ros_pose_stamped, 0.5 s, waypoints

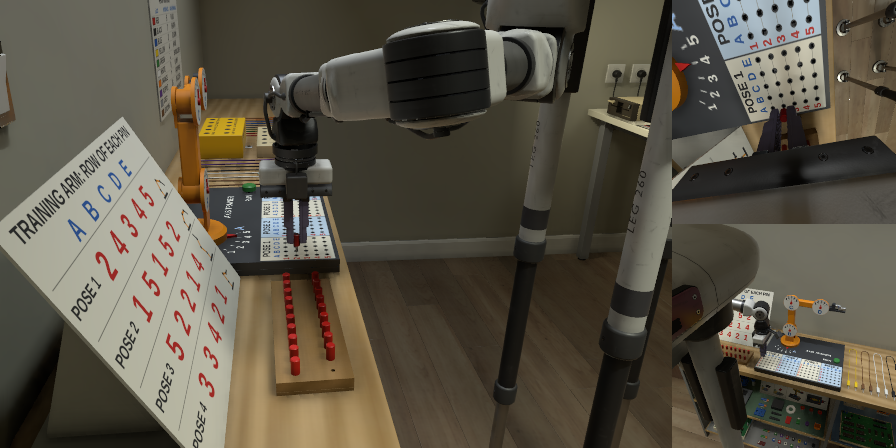R 575 -48 63, 0 -1 -100, -100 0 0, 10. Camera 610 815 430, -11 -92 -37, -99 11 1
pose: {position: {x: 0.5754, y: -0.0483, z: 0.0634}, orientation: {x: 0.707, y: -0.707, z: 0.003, w: 0.003}}
gripper: {position: 0.0097}

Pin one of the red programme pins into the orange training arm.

pose: {position: {x: 0.5752, y: -0.0484, z: 0.0510}, orientation: {x: 0.707, y: -0.707, z: 0.003, w: 0.003}}
gripper: {position: 0.0001}
